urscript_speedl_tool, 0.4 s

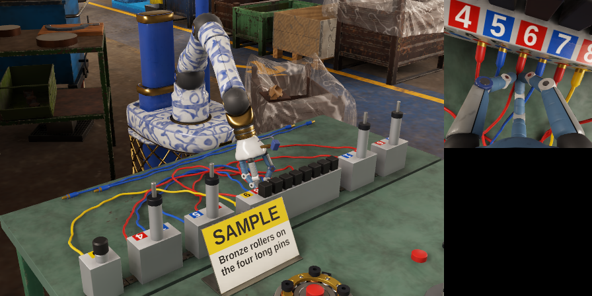R 104 708 1327, 28 93 -24, -90 17 -40, 1, tips 0 -12 146, 7 4 147, -2 5 142. Base. Camera 764, 0 40 91, 100 1 0

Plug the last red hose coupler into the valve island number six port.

speedl(in_tool([0.000, 0.001, -0.001, 0.00, 0.00, 0.00]), a=5)
rq_move(202)
set_thumb([0.000, -0.031, 0.011])
set_index([0.037, 0.021, 0.018])
set_middle([-0.050, 0.024, 0.021])
set_base([-0.001, 0.000, -0.001])
